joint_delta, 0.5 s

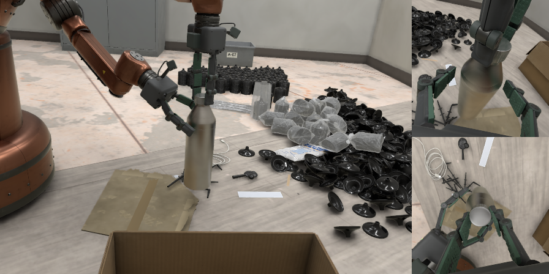R joints 40 72 -37 117 61 -79 45, 605 -382 343, 0 -1 -100, 9 -100 1, 43. L joints 58 -7 -74 44 -46 -15 84, 601 -376 254, 46 -73 -50, -84 -54 0, 108. Torso joints 17. Camera 101 -1151 609, 52 76 -39, 84 -54 6

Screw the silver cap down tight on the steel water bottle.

R521516519386556527385491 L495644405787661347403516
